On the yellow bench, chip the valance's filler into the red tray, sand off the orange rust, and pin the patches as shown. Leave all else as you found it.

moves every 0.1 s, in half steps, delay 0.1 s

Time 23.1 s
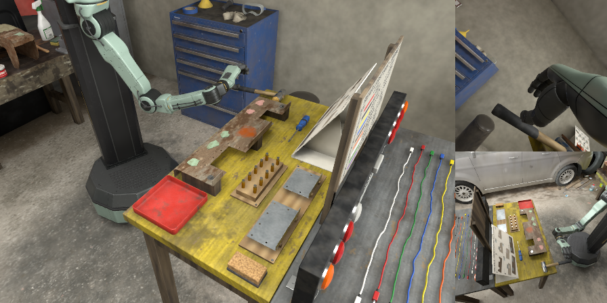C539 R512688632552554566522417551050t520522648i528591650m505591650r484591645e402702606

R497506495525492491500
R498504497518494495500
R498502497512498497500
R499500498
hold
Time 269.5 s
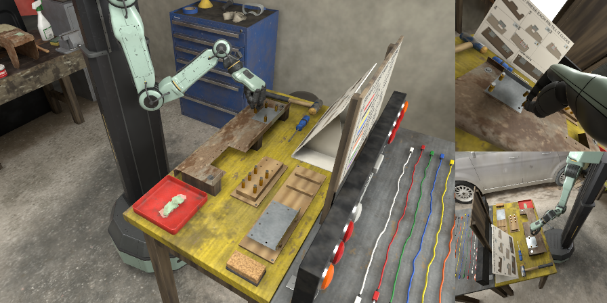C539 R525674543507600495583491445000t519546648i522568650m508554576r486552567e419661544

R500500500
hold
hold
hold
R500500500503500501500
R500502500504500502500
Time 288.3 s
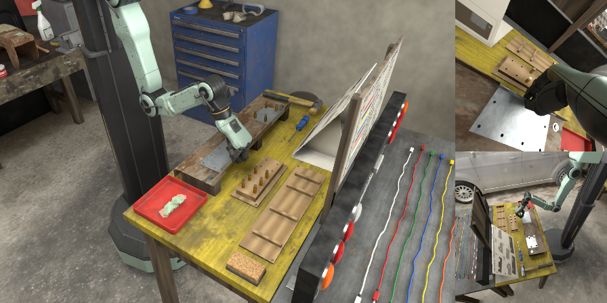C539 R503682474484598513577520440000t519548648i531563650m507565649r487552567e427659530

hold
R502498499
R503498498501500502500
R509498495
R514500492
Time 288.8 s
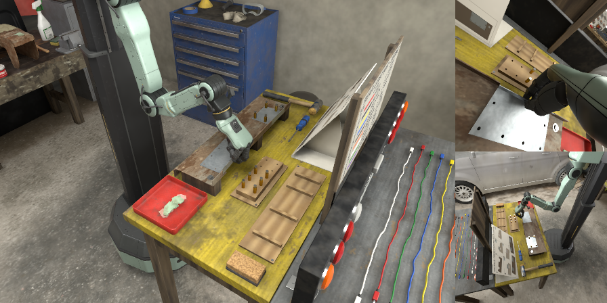C539 R503682474484598513577521440000t519548648i532562650m508565649r487552567e428659530

R510502494
R502502499
R498504501
R498506501
R498504501
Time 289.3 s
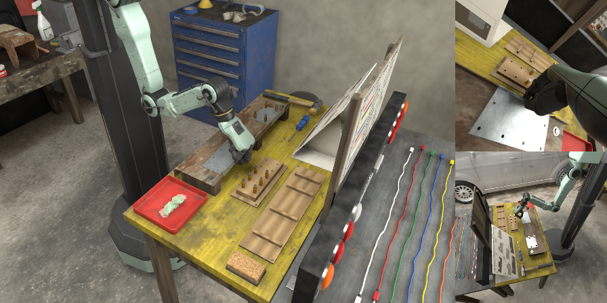C539 R505683473484598513577521440000t519548648i532562650m508565649r487552567e429659529

R497500502
hold
hold
hold
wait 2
R500500500502504499500
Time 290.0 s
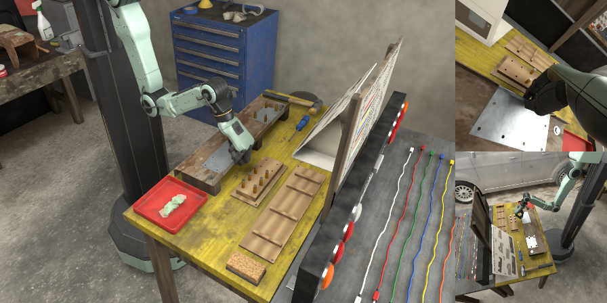C539 R504683473483598513577521440000t519548648i532562650m508565649r487552567e428659529

R500500500502506499500
R500500500500506500500
Rt505527488
hold
hold
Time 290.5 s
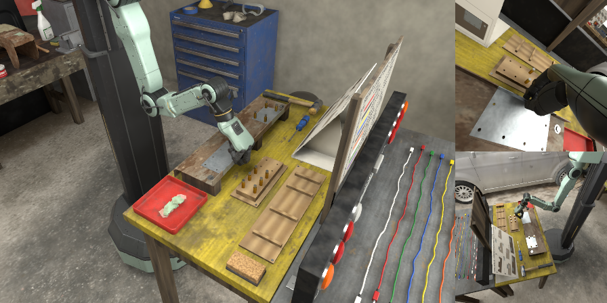C539 R504683473484598514575521437000t519548648i532562650m508565649r487552567e428659530

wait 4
R500500500503502501500
hold
R500500500500502500500
hold
hold
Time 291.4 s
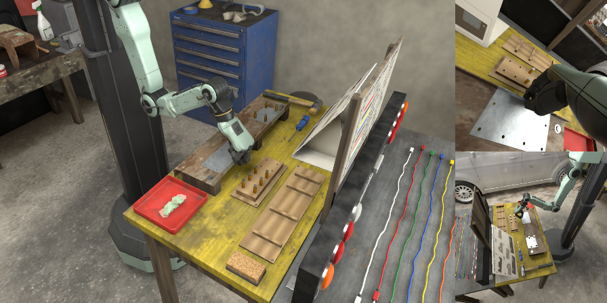C539 R504683473484598514574521436000t520548648i532562650m508565649r487552567e428659530

hold
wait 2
Rt503514495i498493497m500496498
Rt500499500i500499500m500499500
Ri500501500m500501500
hold
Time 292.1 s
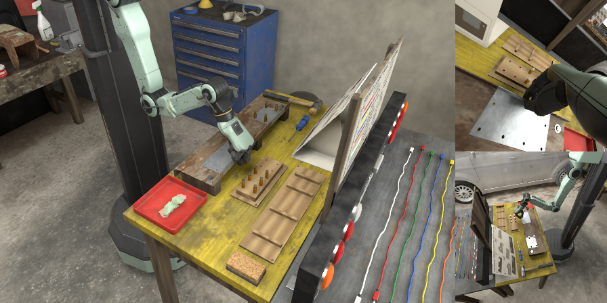C539 R504683473484598514574521436000t520546649i532563650m508565649r487552567e428659530

Rt500501500i500501500m500501500
Rt500500499i500502500m500501500
Rt500496500i500506500m500505500r500500501
Rt500493499i499510500m500509500r500498505
Rt500493500i499507500m500507500r500498506
Rt500497500m500502500r500499506
Rr500499506
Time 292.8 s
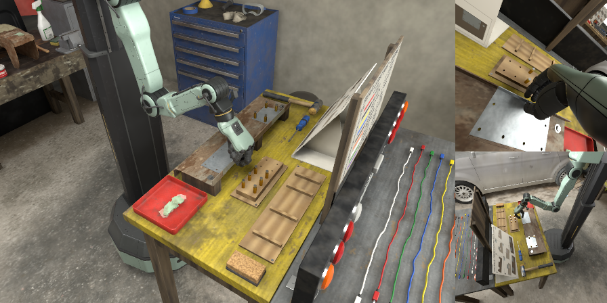C539 R504683473484598514574521436014t519540648i531572650m508574649r487550571e428659530

Rr500499506
R500492500t500499500i500501500r500498505
R500480500t500499500
R503466498m500501500
R507454496
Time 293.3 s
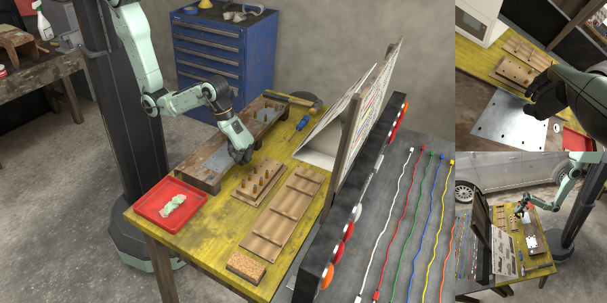C539 R504681473484598514574521436015t519538649i531573650m508573649r487548579e429659529

R509454495
R510464494
R507478496
hold
hold
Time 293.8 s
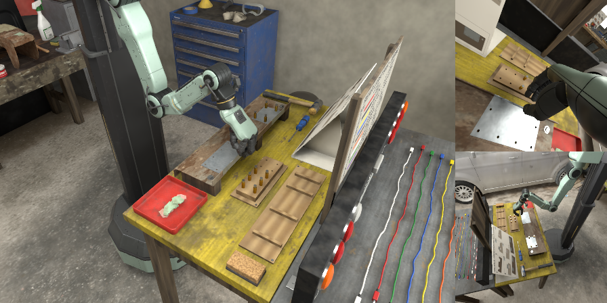C539 R507671472485598514574521436016t519538649i531574650m508574649r487548580e435657524

hold
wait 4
Rt500498501i500503501m500499500
Rt500488502i499516503m499492495
Rt500472503i495533503m498479472
Rt500458500i491541499m499478451
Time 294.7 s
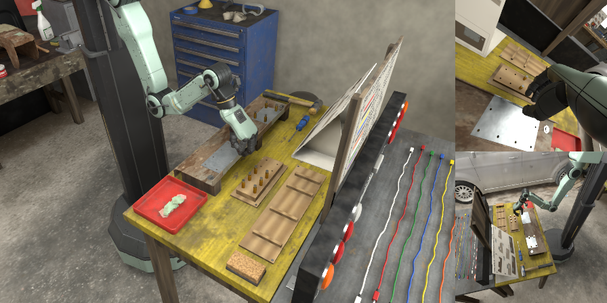C539 R507671472484598514574521436026t519531650i530584652m508569646r487548580e435657524

Rt501465498i493533496m500489453
Rt500475496i493519495m501499474
Rm501500491
Rm501501494
hold
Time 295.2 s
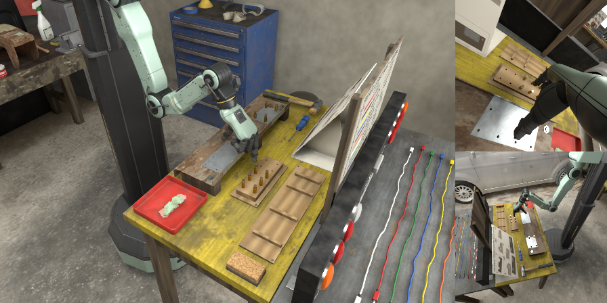C539 R507671472484598514574521436081t519488648i520625649m508551594r487548580e435657524

Rt500504501i500496501m500501497
Rt500508501i500493501
Rt500511501i500490501
Rt500511500i500490500
Rt500511500i500490500
